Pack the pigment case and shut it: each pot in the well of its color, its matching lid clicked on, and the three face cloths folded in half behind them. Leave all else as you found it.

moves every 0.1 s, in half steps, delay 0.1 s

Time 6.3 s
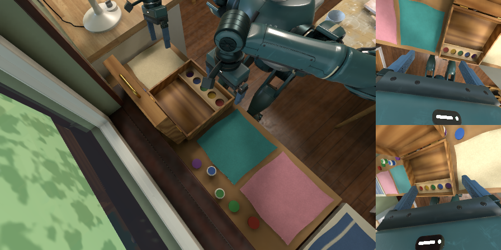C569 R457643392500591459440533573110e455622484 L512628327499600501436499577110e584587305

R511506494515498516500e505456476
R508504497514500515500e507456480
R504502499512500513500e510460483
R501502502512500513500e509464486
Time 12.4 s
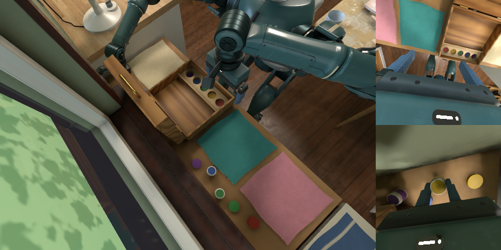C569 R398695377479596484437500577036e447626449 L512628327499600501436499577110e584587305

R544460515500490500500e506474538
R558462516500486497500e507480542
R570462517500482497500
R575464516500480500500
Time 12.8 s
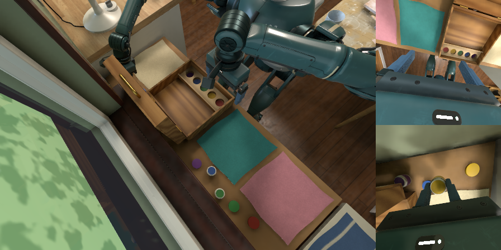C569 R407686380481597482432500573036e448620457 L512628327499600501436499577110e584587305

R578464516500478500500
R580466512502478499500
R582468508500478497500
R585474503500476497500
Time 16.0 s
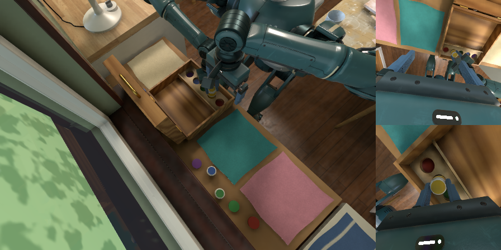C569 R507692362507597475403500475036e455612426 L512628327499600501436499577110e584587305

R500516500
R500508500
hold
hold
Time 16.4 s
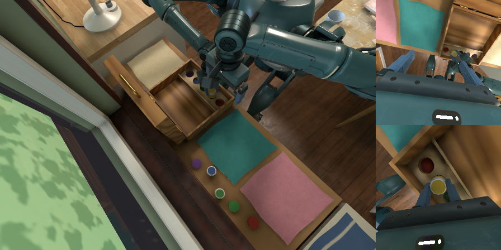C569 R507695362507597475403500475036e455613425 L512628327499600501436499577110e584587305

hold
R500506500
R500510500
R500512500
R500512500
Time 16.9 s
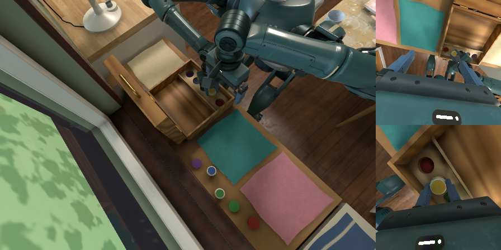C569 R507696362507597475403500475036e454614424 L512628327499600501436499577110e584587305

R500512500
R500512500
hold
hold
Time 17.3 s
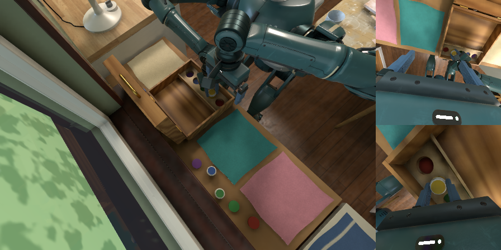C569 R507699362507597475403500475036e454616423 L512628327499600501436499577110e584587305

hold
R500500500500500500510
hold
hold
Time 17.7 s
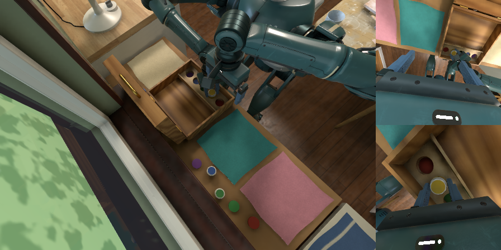C569 R507699362506597475403500475045e454616423 L512628327499600501436499577110e584587305

hold
R501500502
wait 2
R501482502
R501462502
R501450502
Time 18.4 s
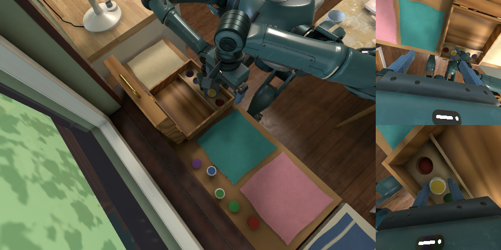C569 R507698362507597475403500475046e454615424 L512628327499600501436499577110e584587305

R500446500e508466517
R496444501
R490446503500502500500
R479454509500508500500
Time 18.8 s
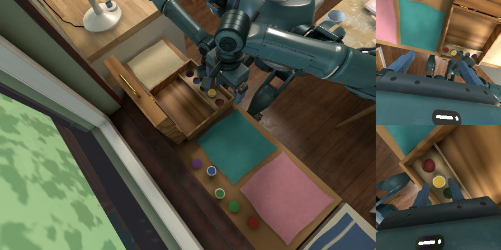C569 R507686362507597475403500475046e455609428 L512628327499600501436499577110e584587305

R465462514500514500500
R448474524500522500500
R431484532500530500500
R421490538500534500500e492498576
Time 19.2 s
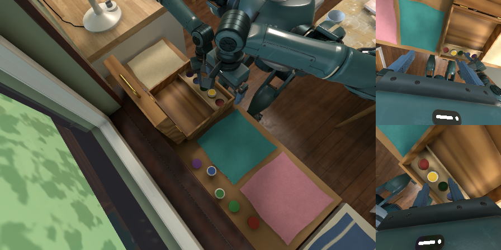C569 R499678365504596474401500485046e454606438 L512628327499600501436499577110e584587305

R416492538501534502500e494502575
R416494538501534502500e496512571
R416494538500534500500e499516571
R416494538500534500500
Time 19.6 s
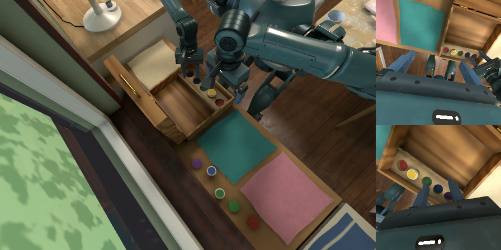C569 R482676374497596474401500510046e452608455 L512628327499600501436499577110e584587305

R416492538501534502500
R415492540501534502500
R416494538501534502500
R417494540501534502500e508512544
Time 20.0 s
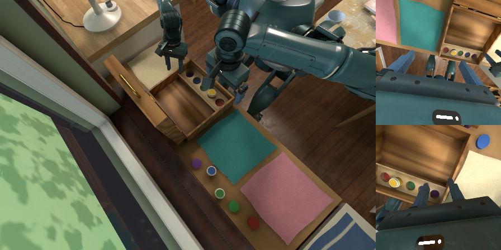C569 R463674383491596475407500536046e453612469 L512628327499600501436499577110e584587305

R417494540500534500500e510510540
R416492538500536500500
R416494538501534502500
R423494538501532502500
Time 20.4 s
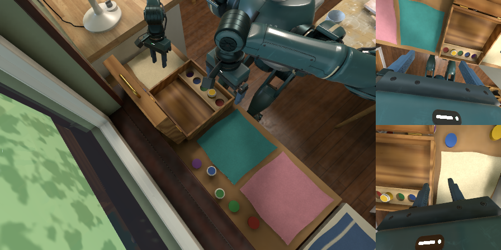C569 R445673392485597478419501559046e455615478 L512628327499600501436499577110e584587305

R431494535501528502500
R443494528501524502500
R459496519500518500500
R477498510
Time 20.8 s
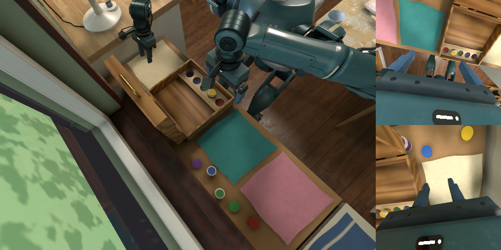C569 R430671399481597483433500575046e456618482 L512628327499600501436499577110e584587305

hold
hold
hold
R500500500
L500502497500500500460
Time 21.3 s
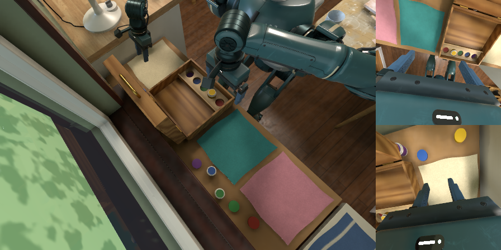C569 R427671401480597483436500577046e456618482 L512628327499600501436499577110e584587305

L500518483498500501460
L499536468496500505460
L498550454495500506460
L499556446493500508467
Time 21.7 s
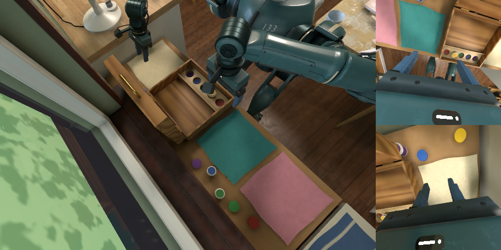C569 R427671401480597483436500577046e456618482 L512632323498600499436499577091e585589303

L498560441493500508500
L498560441493500508500
L496562442493500508500
L496562442493500508500
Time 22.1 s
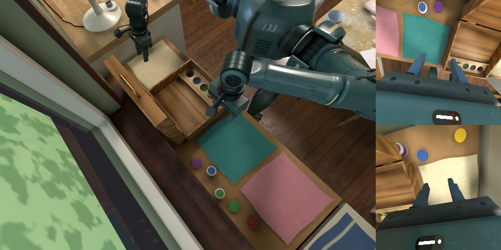C569 R427671401480597483436500577046e456618482 L512644311492600494436499577058e589597297

L498562441493502508500e518528484
L498560441493502508500
L496560442493500508500
L496562442493500508500
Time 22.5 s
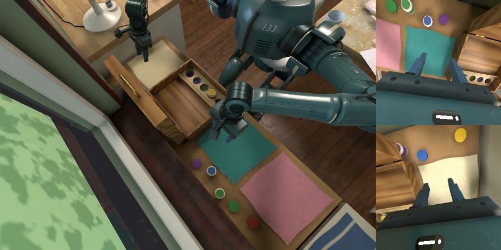C569 R427671401480597483436500577046e456618482 L511658298486599490437499577058e593604292

L495564444492500509500
L493566448492500509500
L491568452e497526490
L489570458e484522492
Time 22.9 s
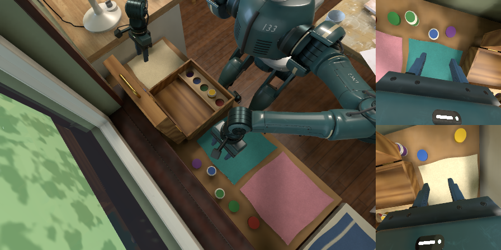C569 R427671401480597483436500577046e456618482 L509672285481597484437500577058e595611289

L486566465
L487562472
L487550480
L489538486
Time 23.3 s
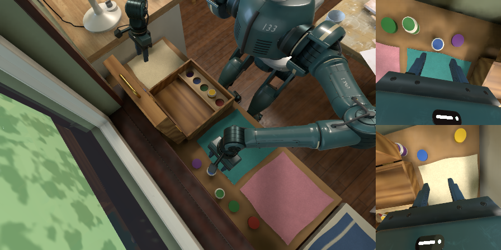C569 R427671401480597483436500577046e456618482 L507687277480597484437500577058e591617287

L494520492
hold
hold
hold
hold
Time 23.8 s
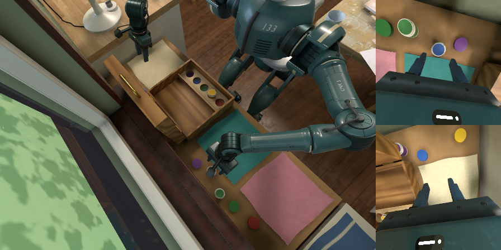C569 R427671401480597483436500577046e456618482 L505692275480597483437500577058e589619287

L495512494
L489526488
L486532485
L488530487
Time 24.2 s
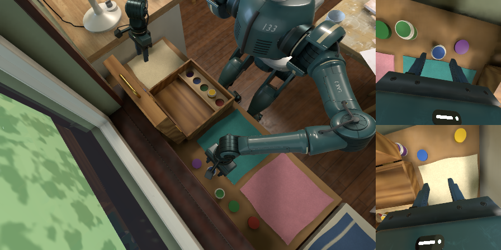C569 R427671401480597483436500577046e456618482 L504696274480597484437500577058e587620287

L489528488
L490522490
L495512494
hold
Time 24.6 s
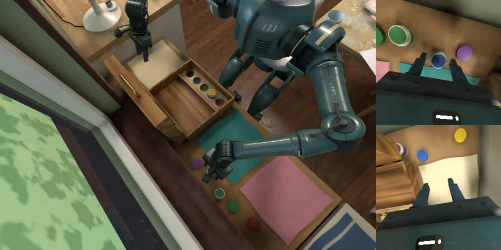C569 R427671401480597483436500577046e456618482 L501701271480597484437500577058e584624286

hold
L500500500500500500472
hold
hold
hold
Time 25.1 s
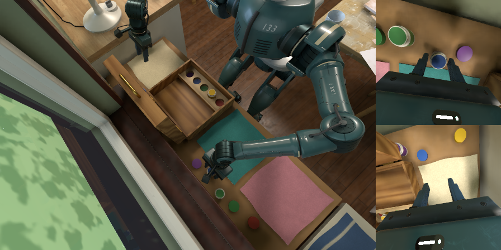C569 R427671401480597483436500577046e456618482 L501701271480597484437500577044e584624286

hold
hold
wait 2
L506478505500500500490
L511456512
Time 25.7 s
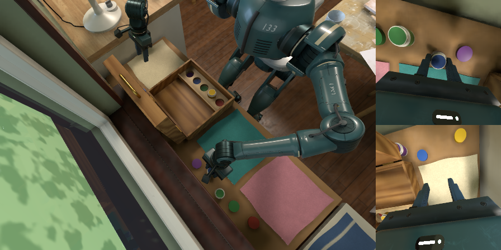C569 R427671401480597483436500577046e456618482 L501701271480597484437500577036e584624286

L512446519e521470504
L513450523
L511454532500508500500
L508456544500518500500
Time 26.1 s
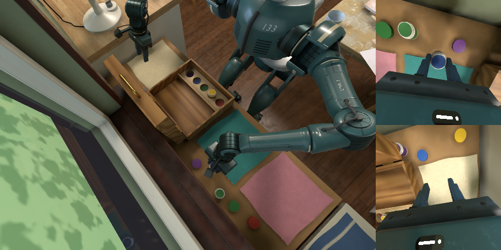C569 R427671401480597483436500577046e456618482 L504690276480597483437500578036e588619287

L509460561500526500500
L508462577502530499500
L507464585502534499500
L507466585500534500500e506478508
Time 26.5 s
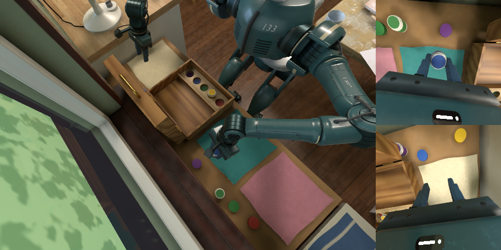C569 R427671401480597483436500577046e456618482 L506681290477597488454500589036e592615288

L502468586500534500500
L498472587502534499500
L495476586502536499500
L492480586500536500500
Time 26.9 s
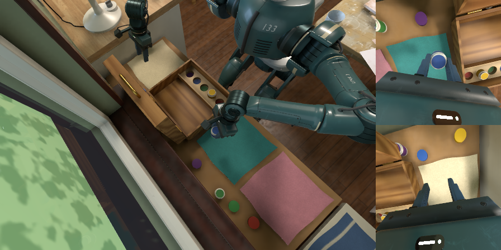C569 R427671401480597483436500577046e456618482 L507674309475597494479500598036e592611289

L487486585501534502500e467482510
L482492586501534502500e458484511
L480496586500534500500e450486513
L478500587502534499500e444492515
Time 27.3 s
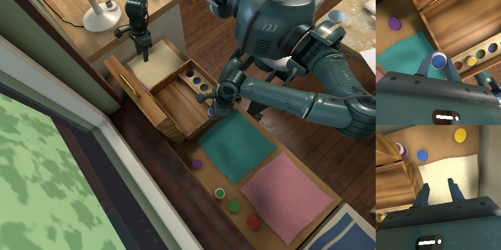C569 R427671401480597483436500577046e456618482 L504672328474597501505501600036e585607291

L475500587502534499500e439494519
L474500585501534502500e440492523
L475500587501534502500e438492527
L475502587500534500500e435496530
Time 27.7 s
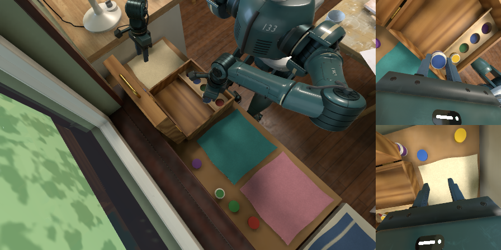C569 R427671401480597483436500577046e456618482 L499672347475597508531500595036e572605296

L475502587500534500500e434500532
L475500587501534502500e437502536
L475500587501536502500e436504541
L476504584500534500500
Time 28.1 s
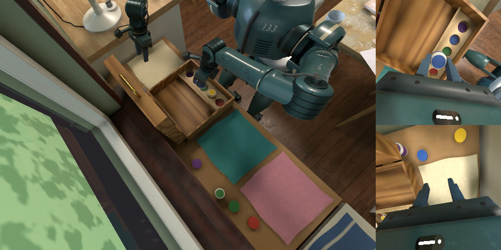C569 R427671401480597483436500577046e456618482 L494672366478597514554500584036e558605303

L478516574500530500500
L482530562501526502500
L488550544501516502500
L494564525
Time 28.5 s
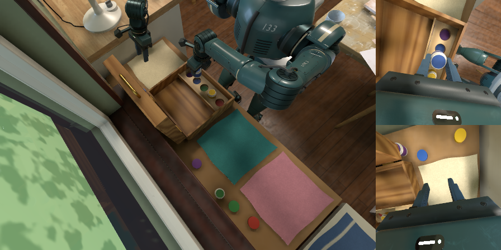C569 R427671401480597483436500577046e456618482 L489677382482597518571500570036e545608312

L497560512e478522511
L500546507502500499500e486516508
L500526503
hold
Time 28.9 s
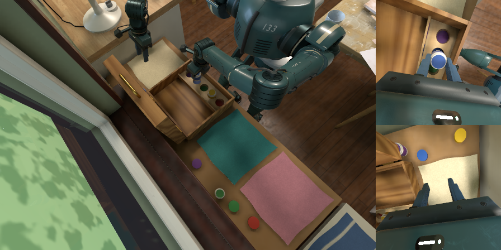C569 R427671401480597483436500577046e456618482 L489689384482597519572500570036e540613315

hold
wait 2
L500506503
L498514504
L498518504
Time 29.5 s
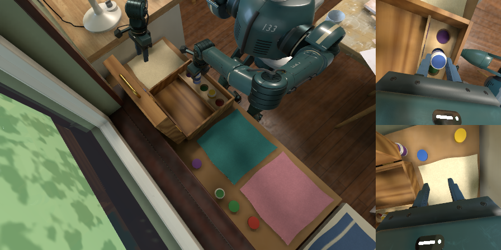C569 R427671401480597483436500577046e456618482 L489690385482597519572500570036e539614315

L498516501
L498516501
L500514500
L500508500
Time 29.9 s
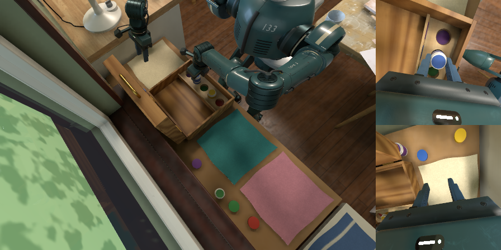C569 R427671401480597483436500577046e456618482 L488694385482597519572500570036e538616316

hold
L500500500
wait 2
L500506500
L500510500
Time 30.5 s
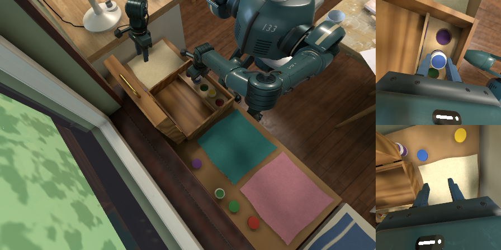C569 R427671401480597483436500577046e456618482 L488695385482597519571500570036e538616316

L500512500
L500512500
L500514500
L500512500
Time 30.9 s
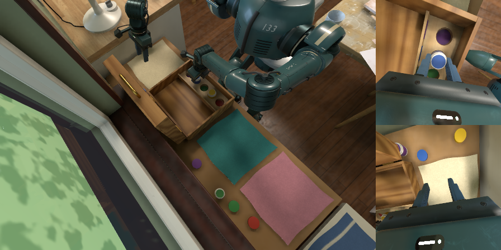C569 R427671401480597483436500577046e456618482 L488697385482597519571500570036e537618316

hold
L500502500
hold
hold
L501500502500500500510
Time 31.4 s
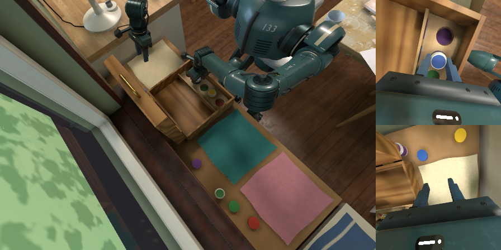C569 R427671401480597483436500577046e456618482 L488699385482597519571500570036e537619316

L500500500500500500507
hold
hold
hold
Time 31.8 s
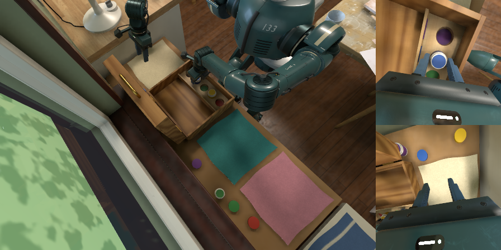C569 R427671401480597483436500577046e456618482 L488699385482597519571500570043e537619316

hold
L500488500
L500476500
L500466500
L500460500
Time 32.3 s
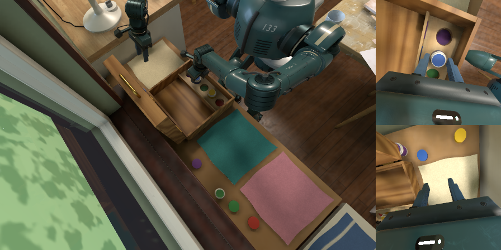C569 R427671401480597483436500577046e456618482 L488696385482597519571500570043e537617316

L497456500
L499460498e510474500
L499474498e505482504
hold
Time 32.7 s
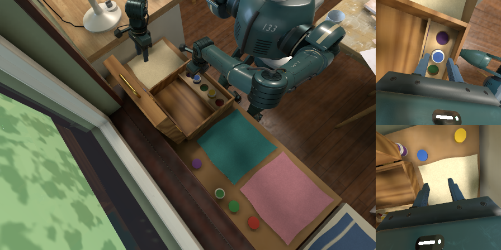C569 R427671401480597483436500577046e456618482 L488687385482597519571500570043e539613315

hold
hold
L507482482500494500515
L511464462500488500500
L515450446498484501500
